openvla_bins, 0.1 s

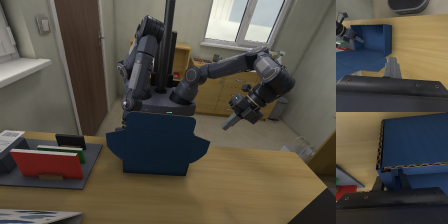R -173 190 669, -10 100 -1, 99 10 9, 30. L 218 54 602, -58 67 46, 81 52 26, 0. Base. Camera 560, 12 -84 -53

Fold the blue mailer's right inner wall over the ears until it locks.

128 127 128 128 128 128 69 128 128 128 128 128 128 0 128 128 128
